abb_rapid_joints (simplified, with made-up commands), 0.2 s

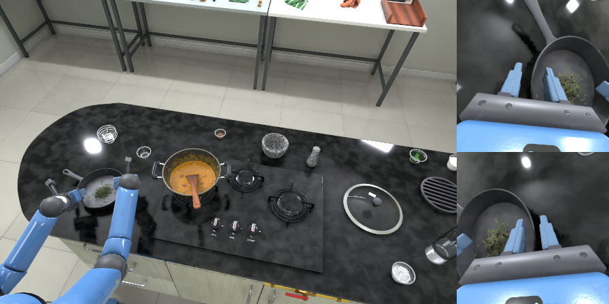R joints -35 33 63 27 -61 159, 586 239 866, 24 64 -73, 80 -56 -23, 28. L joints 9 -18 127 -22 -72 -129, 428 350 865, 52 45 -73, 80 -56 23, 40. Torso joints 650. Base. Camera 210 -540 1959, 54 34 -77, 54 -84 1
T_ROB_R: MoveAbsJ [-34.6,33.1,63.2,26.5,-61.1,159.3], v10, fine, tool0;
T_ROB_R: g_MoveTo 27.9;
T_ROB_L: MoveAbsJ [8.6,-18.3,127.5,-22.5,-71.9,-129.0], v10, fine, tool0;
T_ROB_L: g_MoveTo 40.0;
Set_torso [649.9];
Set_base [0.0,0.0,0.0];

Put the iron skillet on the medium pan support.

T_ROB_R: MoveAbsJ [-34.6,33.1,63.1,26.5,-61.0,159.2], v10, fine, tool0;
T_ROB_R: g_MoveTo 0.0;
T_ROB_L: MoveAbsJ [8.6,-18.3,127.4,-22.5,-71.9,-129.0], v10, fine, tool0;
T_ROB_L: g_MoveTo 0.0;
Set_base [0.0,-0.1,0.0];
